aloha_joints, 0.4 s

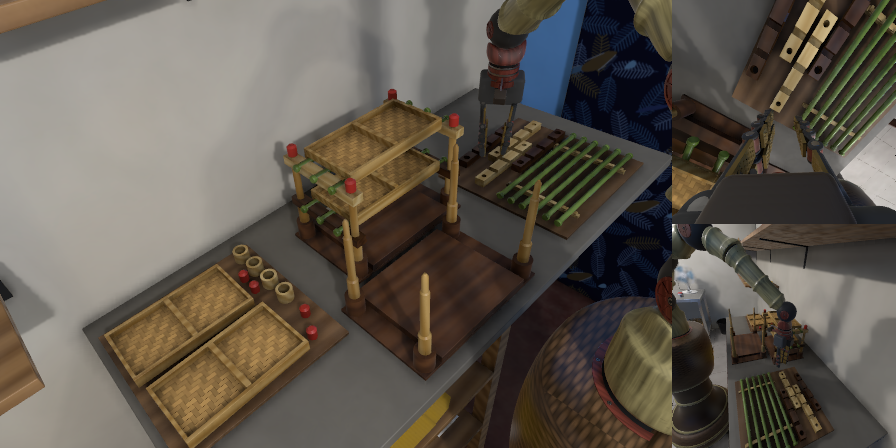R joints 35 29 28 73 0 51 20, 572 -381 127, -1 1 -100, -83 -56 0, 32. Torso joints 245. Base. Camera 25 516 811, 60 -44 -67, -66 -74 -10
[0.616, 0.498, 0.489, 1.279, 0.006, 0.882, 0.354, 0.25, 0.245, 0.000, 0.000, 0.000]

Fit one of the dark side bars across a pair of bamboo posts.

[0.635, 0.743, 0.383, 1.019, 0.004, 0.992, 0.658, 0.25, 0.245, 0.000, 0.000, 0.000]
